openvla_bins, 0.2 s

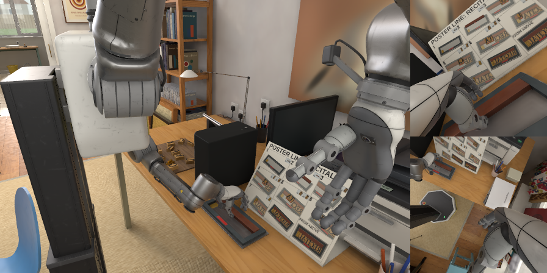R 146 82 371, -74 68 -2, 57 64 52, 104, tips 9 -10 133, 25 112 135, 7 113 135, -11 113 131. L 136 309 1092, 20 84 51, -81 44 -40, 44, tips 14 -20 134, 26 -80 135, 6 -80 135, -11 -43 71. Base. Camera 750, 0 -92 -40

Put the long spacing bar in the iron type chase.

128 128 128 128 128 128 255 128 128 128 128 128 128 128 128 128 128 128 128 128 127 127 128 128 128 106 128 128 128 128 128 128 128 128 128 128 128 128 128 128 128
